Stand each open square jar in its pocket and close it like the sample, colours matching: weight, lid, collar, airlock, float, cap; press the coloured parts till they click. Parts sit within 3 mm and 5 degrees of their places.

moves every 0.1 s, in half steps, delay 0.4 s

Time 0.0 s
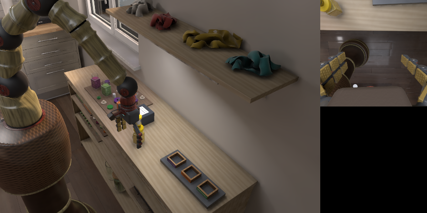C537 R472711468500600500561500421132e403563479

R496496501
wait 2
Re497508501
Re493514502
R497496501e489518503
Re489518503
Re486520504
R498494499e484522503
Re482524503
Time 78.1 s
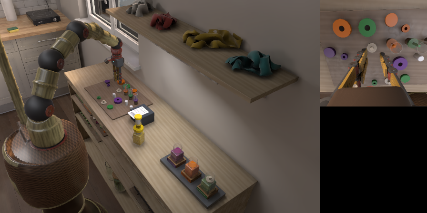C537 R432752661500600499560499420033e398628575

R499506497
hold
hold
hold
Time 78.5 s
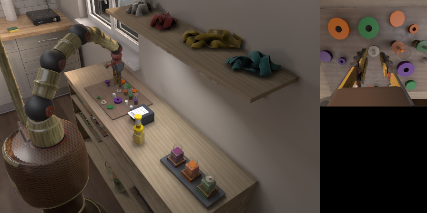C537 R431760662500600500561500420033e398634578

R501508496
R502520494
R500528494
R499524497501500498475
R499518497
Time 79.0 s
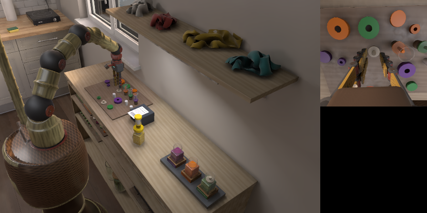C537 R431761662500600500561500420033e398634579

R499512496
R499504496
hold
hold
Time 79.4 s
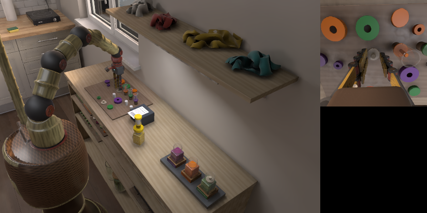C537 R431767661500600500561500420033e399637580

hold
hold
R501496498
hold
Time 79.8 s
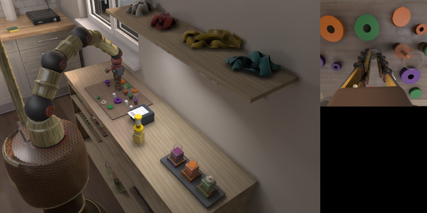C537 R431769661500600500561500420013e399638580

hold
hold
R499480497
R499462497
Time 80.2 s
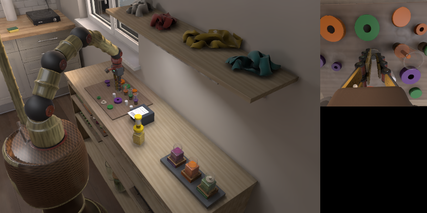C537 R431769661500600500561500420012e399638580

R499436497
R499422496
R501412496
R501416492499500502500
R505424485
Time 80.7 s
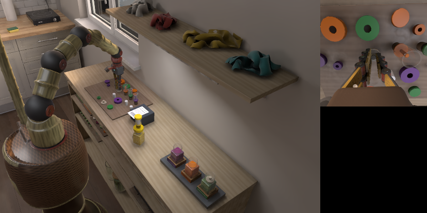C537 R431766662501600500561500420012e399636580

R512432477
R521444463
R526456452
R534470442
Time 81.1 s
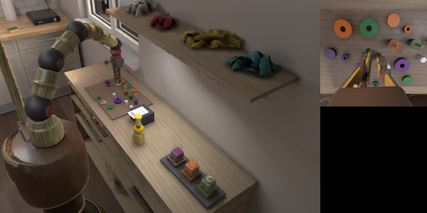C537 R431750661500600500561500420012e397628575

R539482433
R548490419
R554492406
R559492399
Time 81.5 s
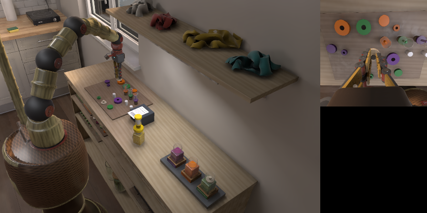C537 R435739655500600500561500420012e397620568

R559492397
R559494397
R559492399
R559494397
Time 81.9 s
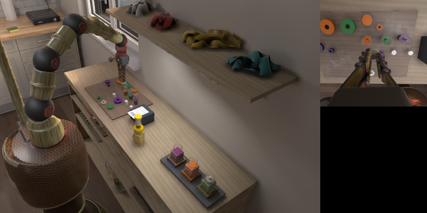C537 R444737640500600500561501420012e401614559

R560492400
R559494397
R559494397
R559494397
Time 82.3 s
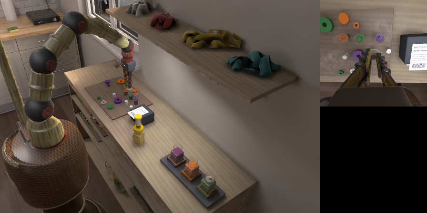C537 R456736619499600500561501420012e405608548

R561492398
R560492400
R559492399
R559494397
